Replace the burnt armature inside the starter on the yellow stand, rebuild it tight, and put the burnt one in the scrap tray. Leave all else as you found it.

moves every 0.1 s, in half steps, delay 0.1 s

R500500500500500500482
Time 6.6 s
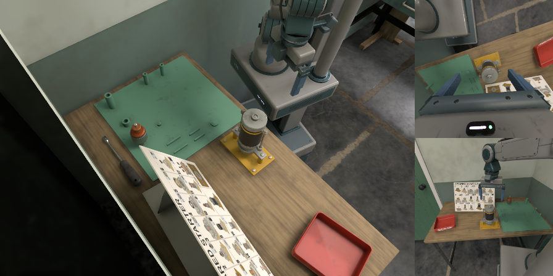C559 R550652387500600500542500409110e566590474

R493508493
R482518485500498500460
R465532471500496500465
R454544460500494500465
R449548457500494500500
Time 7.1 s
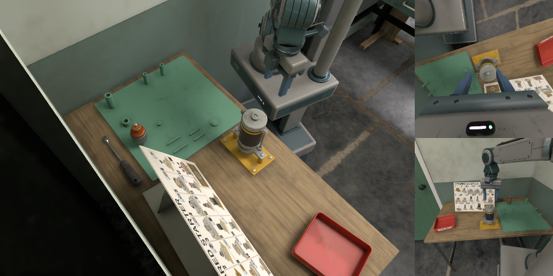C559 R545657383500600500544500410043e564591470

R451546459500494500487
R463534469
R479522481498498500500
R489510492
R493504495
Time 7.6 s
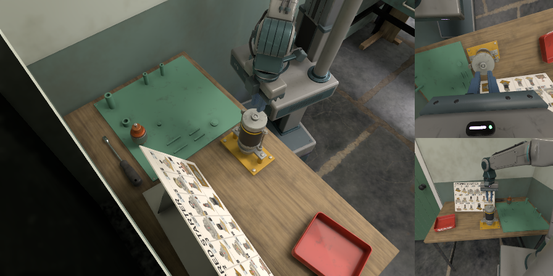C559 R535667374500600500548500412015e560593458

R495504497
R498504498
hold
R498500500
hold
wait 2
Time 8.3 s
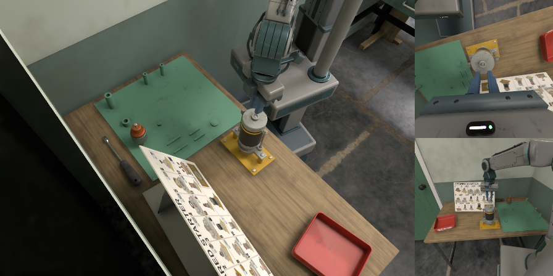C559 R534668374500600500548500412015e560593457

R500500500500498500500
hold
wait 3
R497502508500530500500
R492506517500558500500
R493508519500566500500
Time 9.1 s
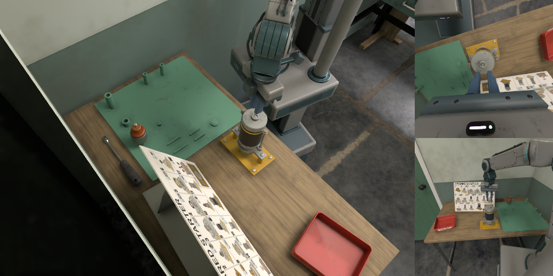C559 R534668374500600500541500409015e560593457

R494506517500566500500
R494504513500568500500
R494506513500568500500
R494506513500568500500
R496504513500568500500
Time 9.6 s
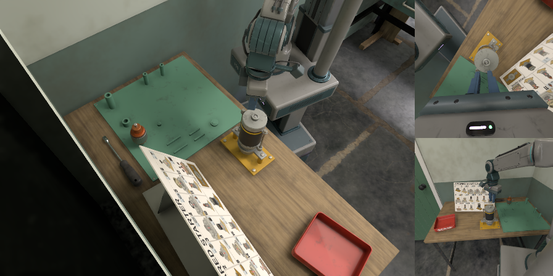C559 R532670379500600500478500402015e560592460

R496504513500568500500
R494504513500566500500
R494504513500566500500
R494506513500568500500
R496508513500568500500
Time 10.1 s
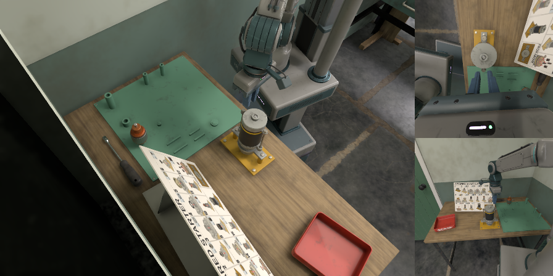C559 R530671382500600500424500435015e561592462

R494510515500564500500
R494520515500552500500
R494532513500538500500
R497540508500522500500
R498542502
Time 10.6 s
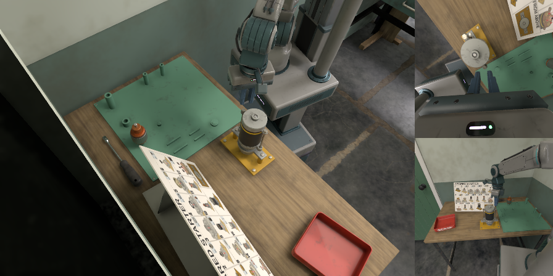C559 R529676386500600500402500482015e561591464

R500532500
R500522500
R500514502
R500510500
hold
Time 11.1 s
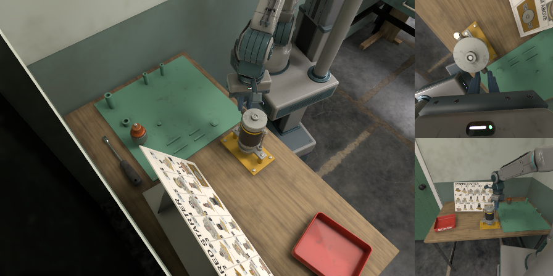C559 R529684386500600500401500486015e560592462

R500502500
hold
hold
R498502500500500500484
R496502501500494500500
R498500500500460500500
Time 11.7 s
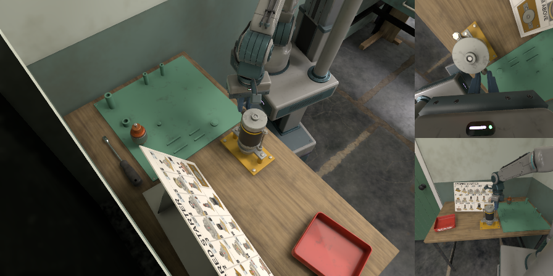C559 R528685386500600500401500486009e560592461

R496500499500426500500
R496500499500410500500
R496500499500414500500
R498500498500446500500
hold
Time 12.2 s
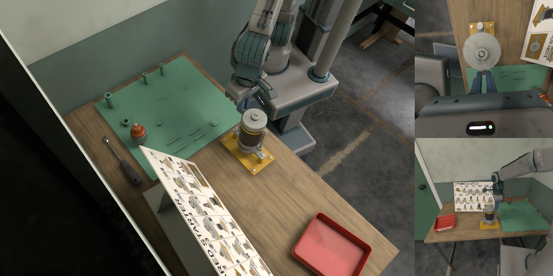C559 R527685386500600500428500431009e560592461

hold
hold
R498500498500454500500
R497500496500414500500
R497500496500434500500
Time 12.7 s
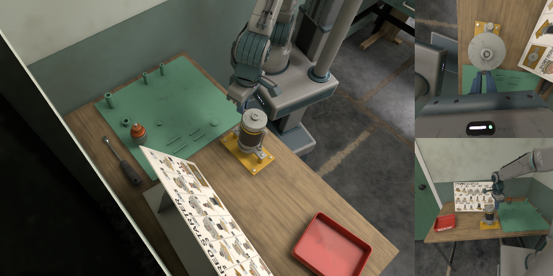C559 R527685385500600500444500417009e559592460

R500500500500482502510
R500500502500542500506
R503500506500590500500
R505500505500610500500
R507500505500614500500
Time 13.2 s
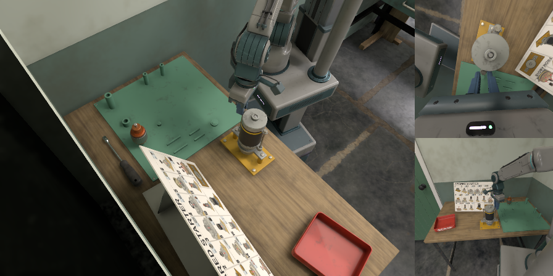C559 R527685385500600500440500420015e559592460

R507500503500614500500
R504500501500600500485
R500500500500520500500
R496500501500432500500
R494500499500392500500
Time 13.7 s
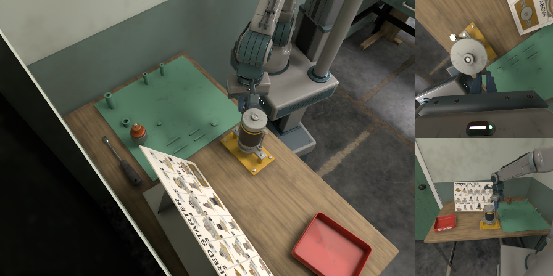C559 R528685386500600500401500485009e560592461

R493500497500384500500
R495500497500388500500
R497500496500400500500
R497500496500434500500
R500500500500480500510
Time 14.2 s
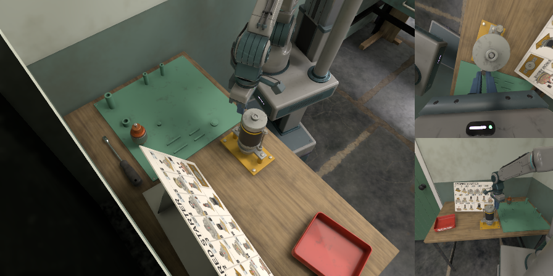C559 R527685385500600500460500408009e559592460

R500500502500542500506
R503500506500590500500
R505498505500610500500
R505498503500614500500
R507500503500616500500
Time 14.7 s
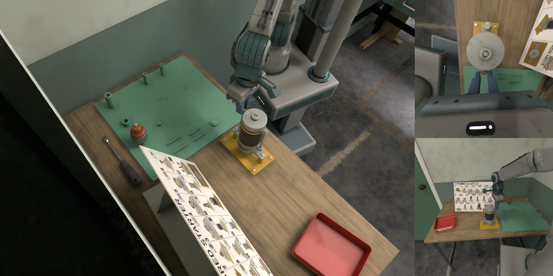C559 R527685386500600500425500434015e559592461

R505500503500600500485
R500500500500518500500
R496500499500432500500
R494500499500392500500
R493500497500384500500
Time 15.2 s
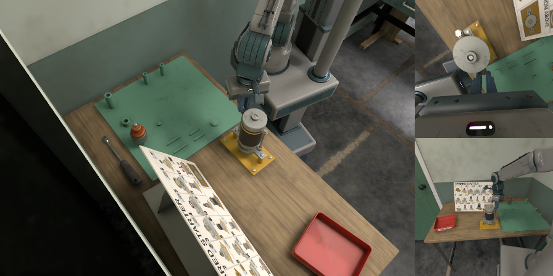C559 R528685386500600500406500467009e559592461

R495500497500388500500
R497500496500400500500e503502493
R497500496500436500500
R500500500500480500510
R500500502500540500506
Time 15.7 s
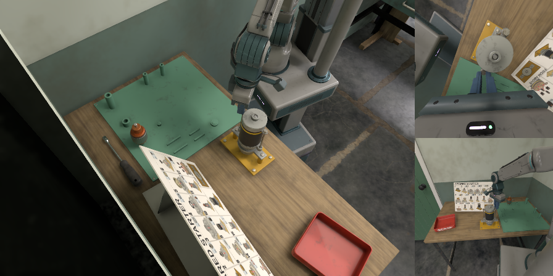C559 R527685385500600500469500405009e559592460

R503500506500590500500
R505498505500610500500
R505498505500614500500
R505500503500616500500
R506500501500600500485
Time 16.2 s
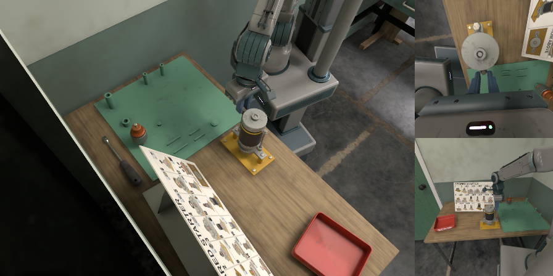C559 R528685386500600500412500452015e560592461

R502500500500518500500
R496500499500432500500
R493500497500392500500
R495500497500384500500
R495500495500388500500
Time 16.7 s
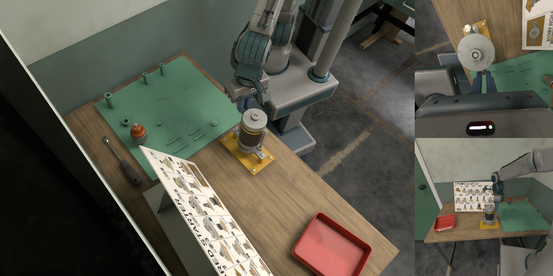C559 R528685386500600500415500447009e560592461

R497500494500400500500
R497500496500436500500
R500500500500480500510
R502500502500540500505
R503500506500590500500
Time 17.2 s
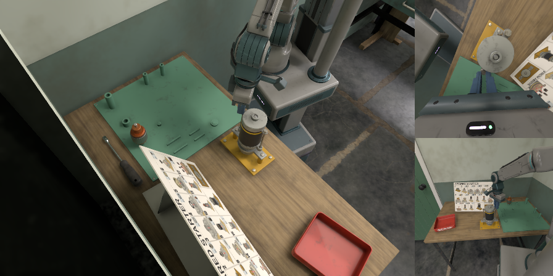C559 R527685385500600500469500405010e559592460

R505500505500612500500
R505500505500614500500
R505498503500614500500
R506498501500600500486
R502500500500518500500
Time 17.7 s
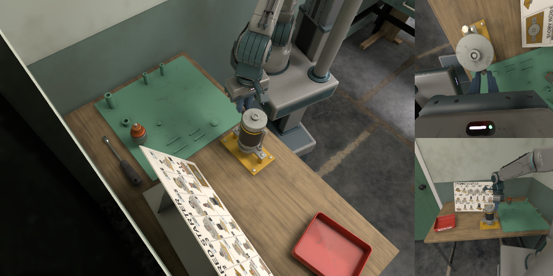C559 R528685386500600500404500472014e560592461

R496500499498432500500
R493500497498392500500
R493500497500384500500
R495500495500388500500
R497500494500400500500
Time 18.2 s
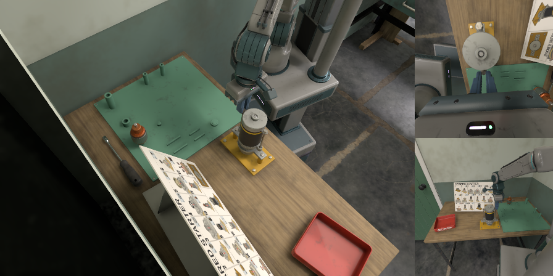C559 R527685386500600500429500430009e559592461

R497500496500436500500
R500500500500480500510
R500500502500540500505
R503500506500590500500
R505500505500612500500
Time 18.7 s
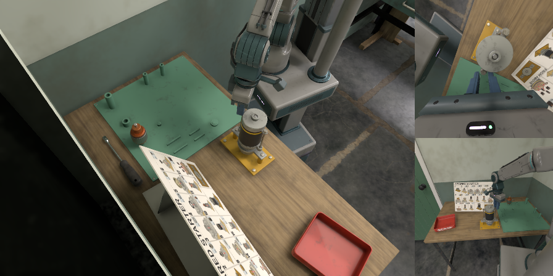C559 R527685385500600500458500409019e559592460

R505500505500616500500
R505500503500614500500
R506498501500598500486
R502498500500518500500
R496498499500432500500
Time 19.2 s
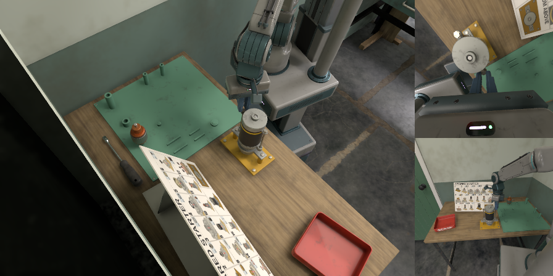C559 R528685386501600500401501489009e560592461

R493498497500392500500
R495498497500384500500
R495498495498386500500
R497500494498394500500
R497500496500434500500
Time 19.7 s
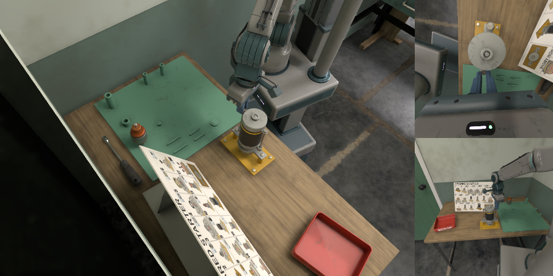C559 R527685385500600500445500416009e559592460

hold
R500500500
hold
R500500500500508500510
R502500502500548500506
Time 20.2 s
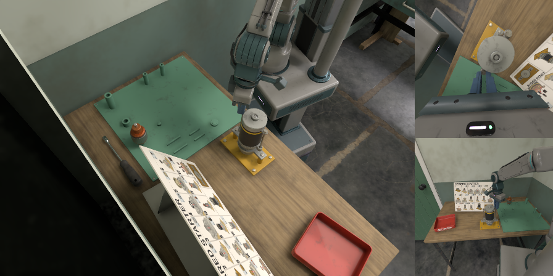C559 R527685385500600500472500404009e558592460

R503498506500590500500
R505498507500610500500
R505500505500614500500
R505500503500614500500
R506500501500600500485
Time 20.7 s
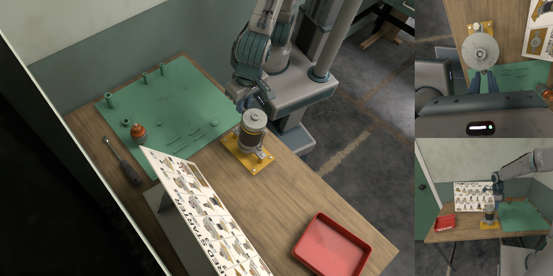C559 R528685386501600500412501452015e559592461

R500500500500520500500
R496500499500432500500
R494500499500392500500e503500495
R493500497500384500500
R495500495500388502500
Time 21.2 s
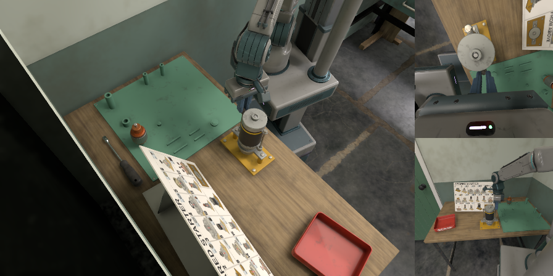C559 R528685386501600500415501447009e560592461

R497500494500398500500
R497500496500434500500
R500500500500482500510
R500500502500542500506
R503500506500590500500
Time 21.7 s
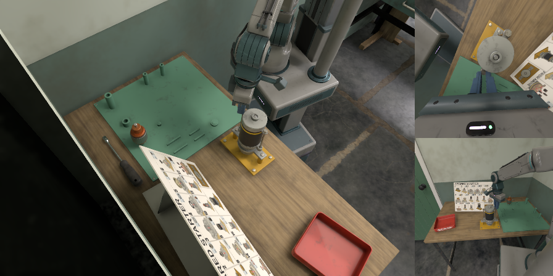C559 R527685385500600500469501405016e559592460

R505500505500610500500
R507500505498614500500
R505500503500616500500
R504498501500600500485
R502500500500518500500
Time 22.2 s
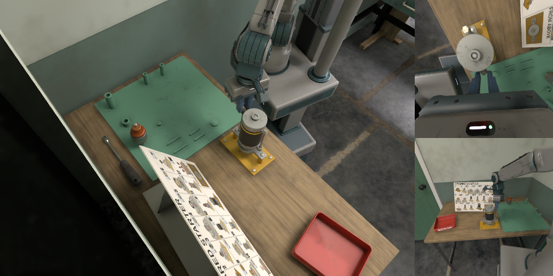C559 R528685386500600500404500472015e560592461

R496500499500432500500
R495500497500392500500
R495500495500384500500
R495500495500388500500
R497500494500398500500
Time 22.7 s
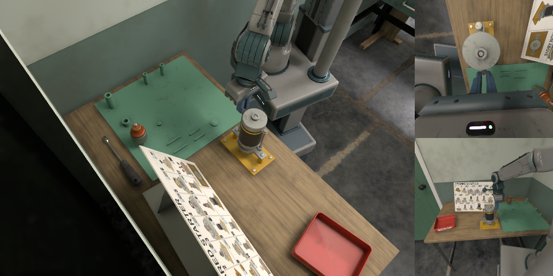C559 R527685386500600500428501430009e560592460

R499500496500434500500
R500500500500482500510
R502500502500542500506
R503500506498590500500
R503500506498610500500
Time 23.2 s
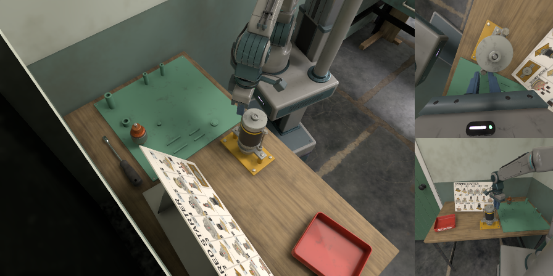C559 R527685385500600501458501409016e559592460

R505498505500614500500
R507498503500616500500
R506500501500600500485
R502500500500518500500
R496500499500432500500
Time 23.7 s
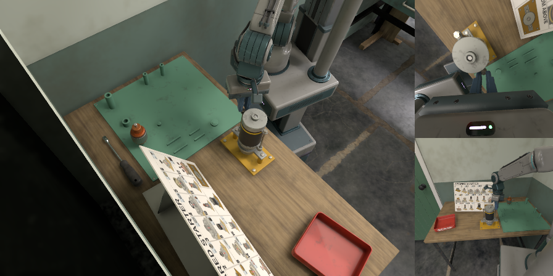C559 R528685386500600500401500489009e560592461

R493500497500392500500
R495500497500384500500
R495500495500388500500
R497500494500398500500
R497500496500436500500
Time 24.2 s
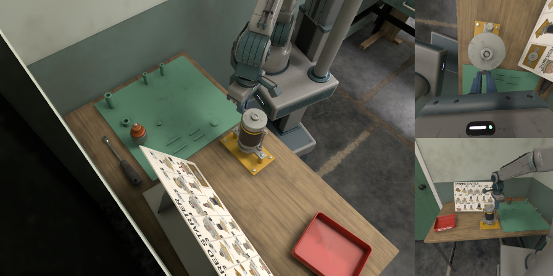C559 R527684385500600500445500417009e559592461

R500500500500482500510
R500500502500540500506
R503500506500590500500
R505500505500612500500
R507500505500614500500
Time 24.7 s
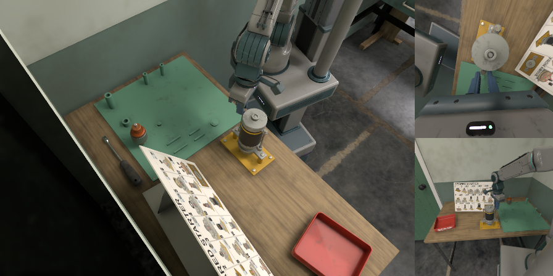C559 R527685385500600500440500420015e559592461

R505500503500614500500
R504498501500598500485
R502498500500518500500
R496498499500432500500
R493498497500392500500
